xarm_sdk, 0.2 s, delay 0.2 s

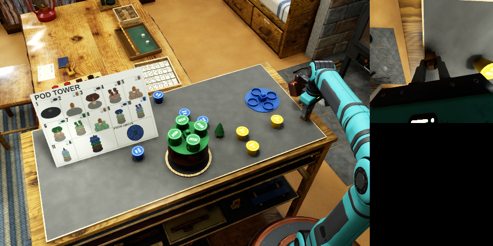R 457 -276 48, 0 0 -100, -8 100 1, 27. Camera -93 673 1097, 57 -35 -75, -55 -84 -2
arm.set_servo_cartesian([457.2, -276.3, 48.2, 179.7, -0.2, -175.7])
arm.set_gripper_position(207)

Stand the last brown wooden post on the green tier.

arm.set_servo_cartesian([460.0, -262.9, 80.2, 179.7, -0.2, -175.6])
arm.set_gripper_position(145)
